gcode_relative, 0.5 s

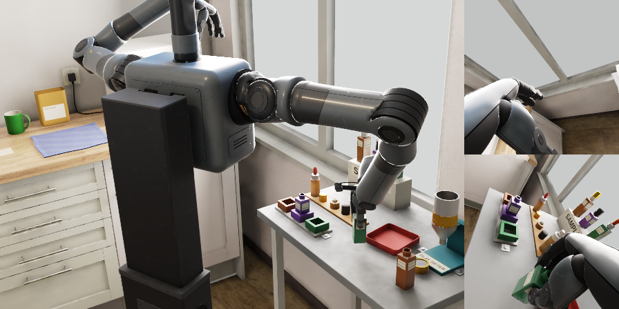R 364 -312 109, 1 1 -100, 85 52 2, 28, tips 16 22 123, 25 66 125, 6 67 124, -13 40 63. L 487 275 566, 0 0 -100, -100 0 0, 96, tips 17 13 122, 29 -106 123, 6 -107 125, -18 -107 121. Camera -948 -857 898, 74 55 -38, 58 -82 -6

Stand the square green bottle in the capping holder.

T1 G91 G1 X44.8 Y77.7 Z8.5 A-0.4 B-0.2 C-30.1 S13.2
T1 M100 (middle) 0.0 -1.1 -0.2
T1 M100 (ring) -0.1 1.0 -4.4
T2 G91 G1 X0.0 Y0.1 Z0.0
